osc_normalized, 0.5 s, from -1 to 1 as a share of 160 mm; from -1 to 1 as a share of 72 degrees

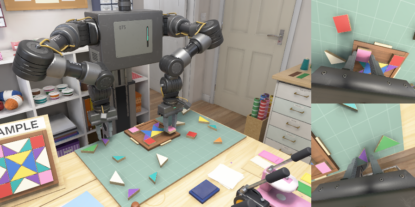R 328 -282 48, 0 1 -100, -9 -100 -1, 37. L 446 -16 55, 1 0 -100, 8 -100 0, 38. Base. Camera 1165 -604 604, -74 52 -42, 58 82 0

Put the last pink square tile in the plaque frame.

[0.001, -0.001, -0.006, 0.000, 0.000, 0.000, 0.33, 0.001, 0.000, -0.005, 0.000, 0.000, 0.000, 0.41, 0.000, 0.000, 0.000]
